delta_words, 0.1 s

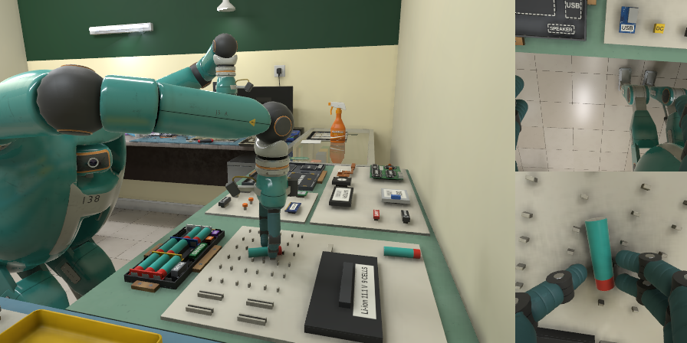R 22 298 631, -1 100 7, -6 -7 100, 24, tips 0 -21 145, 12 21 147, -12 20 146. L -95 123 1121, 0 100 0, -28 0 -96, 126, tips 0 75 145, 12 -74 147, -12 -74 147. Base. Camera 327, 0 24 97, 100 2 0

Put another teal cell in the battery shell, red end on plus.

R down 3 near 1 tipaway 0 close 1t500501500i500499500m500499500 L right 0 B500500500
